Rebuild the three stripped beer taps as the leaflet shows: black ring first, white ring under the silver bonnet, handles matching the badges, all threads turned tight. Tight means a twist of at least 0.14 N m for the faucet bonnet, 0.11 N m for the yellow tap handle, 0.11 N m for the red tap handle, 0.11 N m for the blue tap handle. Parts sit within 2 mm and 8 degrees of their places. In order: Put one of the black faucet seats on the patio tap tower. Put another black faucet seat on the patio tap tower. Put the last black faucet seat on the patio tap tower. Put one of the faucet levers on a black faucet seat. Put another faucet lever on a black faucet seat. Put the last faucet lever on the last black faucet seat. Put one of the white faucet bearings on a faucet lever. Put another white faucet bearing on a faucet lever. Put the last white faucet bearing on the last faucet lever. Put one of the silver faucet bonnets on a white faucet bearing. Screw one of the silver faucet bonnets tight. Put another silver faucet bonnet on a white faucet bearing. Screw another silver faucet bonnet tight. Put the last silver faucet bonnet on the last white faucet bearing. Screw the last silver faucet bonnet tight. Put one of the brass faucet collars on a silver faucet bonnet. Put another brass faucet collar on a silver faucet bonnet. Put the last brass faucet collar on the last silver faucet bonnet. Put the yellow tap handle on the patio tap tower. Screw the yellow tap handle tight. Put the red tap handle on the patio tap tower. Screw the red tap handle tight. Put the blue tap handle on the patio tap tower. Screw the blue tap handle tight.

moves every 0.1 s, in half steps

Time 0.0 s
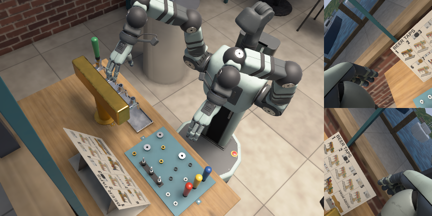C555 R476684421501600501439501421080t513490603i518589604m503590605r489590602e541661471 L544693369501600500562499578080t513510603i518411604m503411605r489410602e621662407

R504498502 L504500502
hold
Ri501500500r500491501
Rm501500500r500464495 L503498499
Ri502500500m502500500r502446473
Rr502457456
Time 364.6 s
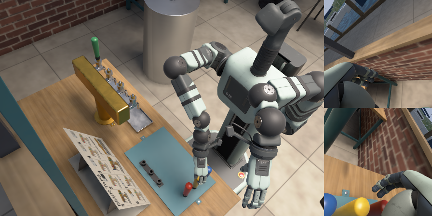C555 R559773357502600500502500400044t513511604i520567606m505568606r492534555e527686431 L569676311500600500509500600080t513510603i518411604m503411605r489410602e624642376

R498548504
R500540504
R500526504t500502500i500498499m500497499
Rt500506500i500494499m500494499
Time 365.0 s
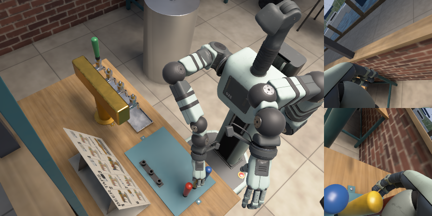C555 R559781357502600500502500400042t513512604i520566605m505566605r492534555e526691430 L569676311500600500509500600080t513510603i518411604m503411605r489410602e624642376

R501502503500498500500t500509500i500491500m500491500
Rt500511500i500490500m500490500
R499500502500502500500t500501500i499500500m500499500
Rt500504499i499499499m500499499r500500499
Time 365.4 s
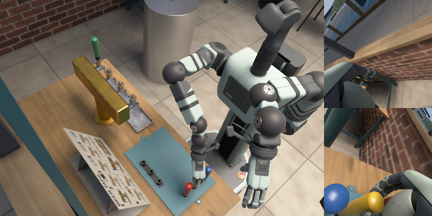C555 R559781357502600500502500400029t513518604i520560605m505559605r492534555e526692429 L569675311500600500509500600080t513510603i518411604m503411605r489410602e624642376

Rt501509498i499497499m500498499r500500497
R501498503t501510498i500495499m500496499
Rt500509498i500494499m500495498
Rt500507499m500496499r500500498
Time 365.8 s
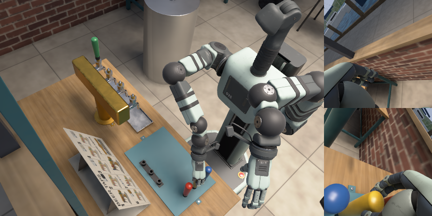C555 R559781357502600500501500400025t513521604i520559605m505558605r492534552e526692429 L569676311500600500509500600080t513510603i518411604m503411605r489410602e624642376

R501492503t500505499i499495499m500497499r500500498
R501484503i499496500r500500498e495498506
R501470503t501506499r500500498
R500456504r500500498
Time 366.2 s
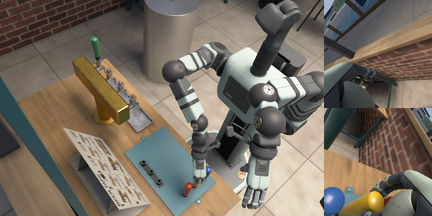C555 R559777357502600500501500400026t513520604i520559605m505558605r492534550e526690430 L569676311500600500509500600080t513510603i518411604m503411605r489410602e624642376

R490434515t501508499i500495499r500501498
R479420530t501509498m500496499
R461428552t501510498i499494499r500501499
R449442569500502500500t501511498m500495499r500501499
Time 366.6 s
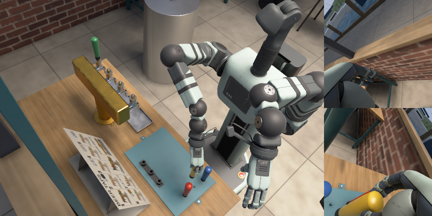C555 R553762365502600499501499400025t513520604i520559605m505558605r492535548e523679440 L569676311500600500509500600080t513510603i518411604m503411605r489410602e624642376

R444450575e462472593
R444450575r500501499e466480597
R444450575500502500500
R444452573
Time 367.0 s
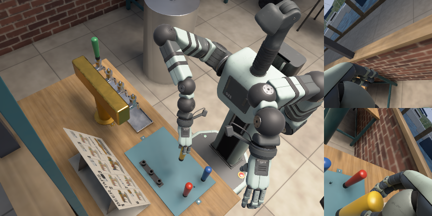C555 R540751382502600499500499400025t513520604i520559606m505558605r492536547e516673462 L569676311500600500509500600080t513510603i518411604m503411605r489410602e624642376

R444452573502502501500
R444450573
R444450573501502498500
R444450573e503512599
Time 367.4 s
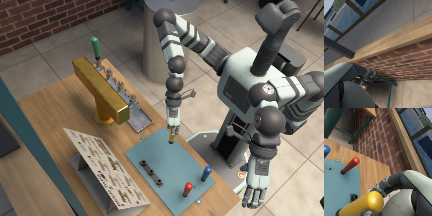C555 R528740398503600499499499400025t513520604i520559606m505558605r492536547e516672485 L569675311500600500509500600080t513510603i518411604m503411605r489410602e624642376

R444452573502502501500e506516592
R444452573
R444450573500502500500
R445450571500502500500
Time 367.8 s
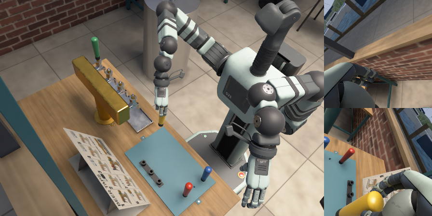C555 R516730414503600498498498400025t513520604i520559606m505558605r492536547e518676505 L569675312500600500509500600080t513510603i518411604m503411605r489410602e623642376

R445452571502504501500
R445450571
R445450571
R447450572502502501500
